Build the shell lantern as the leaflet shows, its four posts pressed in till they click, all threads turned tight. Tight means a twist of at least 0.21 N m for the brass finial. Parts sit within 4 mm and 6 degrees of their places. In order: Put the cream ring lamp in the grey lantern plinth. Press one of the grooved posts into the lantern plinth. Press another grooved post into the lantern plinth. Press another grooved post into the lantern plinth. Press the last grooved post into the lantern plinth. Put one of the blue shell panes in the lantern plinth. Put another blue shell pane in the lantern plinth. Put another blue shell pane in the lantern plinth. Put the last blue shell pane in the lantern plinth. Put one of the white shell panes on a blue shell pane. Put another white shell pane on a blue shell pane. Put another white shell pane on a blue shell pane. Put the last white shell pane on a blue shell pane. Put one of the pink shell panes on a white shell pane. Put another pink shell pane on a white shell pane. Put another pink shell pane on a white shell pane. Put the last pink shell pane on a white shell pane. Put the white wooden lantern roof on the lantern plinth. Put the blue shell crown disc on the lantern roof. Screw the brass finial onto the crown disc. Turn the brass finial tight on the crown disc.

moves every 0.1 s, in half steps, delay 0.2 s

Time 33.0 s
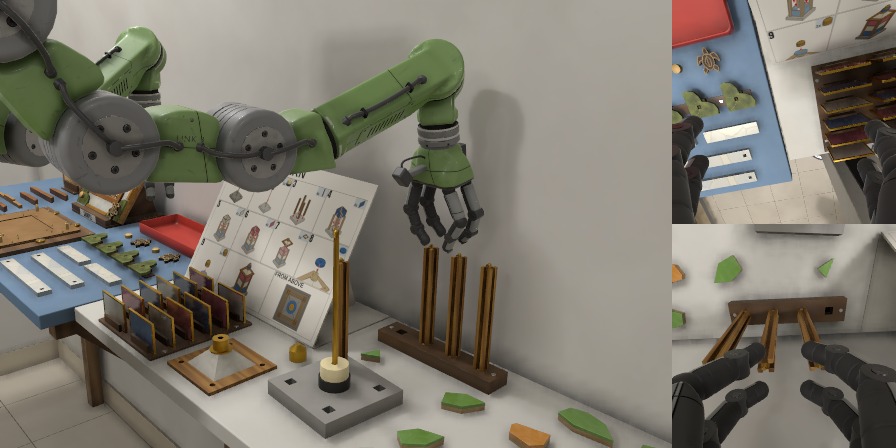C518 R543582503512599511433500575028t519478646i518522647m482522646r482478646e473534453 L406583579500600500548500412126t518574647i518426647m482426647r482574647e374547513

R512524500
R502534500
R498540498
R498534498
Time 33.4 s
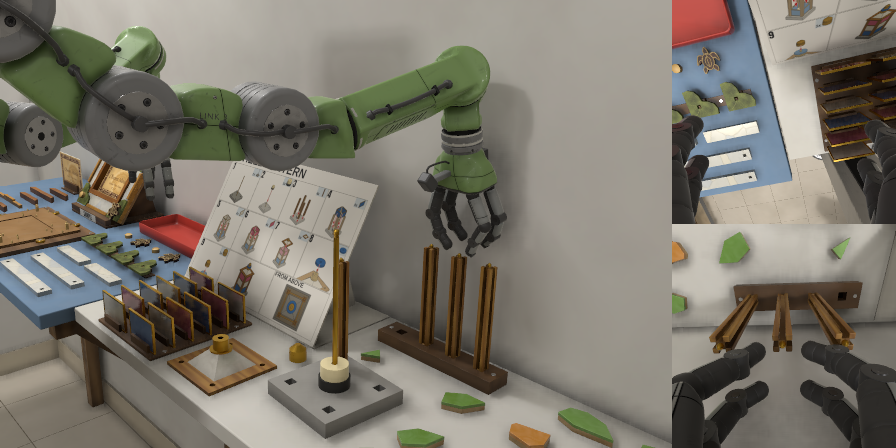C518 R548587504513599511433500574028t519478646i518522647m482522646r482478646e476533454 L406583579500600500548500412126t518574647i518426647m482426647r482574647e374547513

hold
hold
hold
hold
